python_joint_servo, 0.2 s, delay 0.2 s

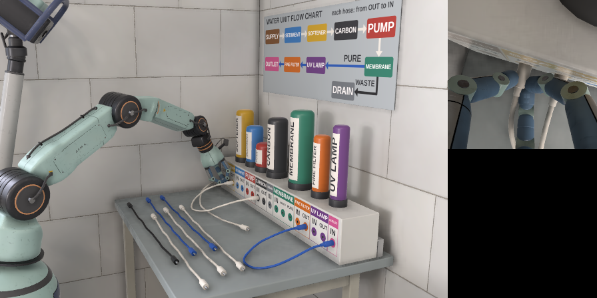R joints -27 43 58 -20 41 140, 676 307 55, 48 8 -87, -17 -97 -19, 6, tips 0 -13 144, 4 9 143, -6 9 142. Torso joints 128. Base. Camera 3 -1270 523, 39 90 -20, 92 -39 0
arm.servo_j([-0.473, 0.748, 1.017, -0.343, 0.722, 2.438])
arm.gripper.move(0.006)
arm.move_thumb(0.000, -0.013, 0.144)
arm.move_index(0.004, 0.009, 0.143)
arm.move_middle(-0.006, 0.009, 0.142)
torso.move(0.128)
base.move(0.000, 0.000, 0.000)

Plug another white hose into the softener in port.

arm.servo_j([-0.476, 0.725, 1.060, -0.365, 0.693, 2.466])
arm.gripper.move(0.010)
arm.move_thumb(0.000, -0.024, 0.145)
arm.move_index(0.017, 0.013, 0.144)
arm.move_middle(-0.018, 0.013, 0.144)
base.move(0.001, 0.000, -0.001)
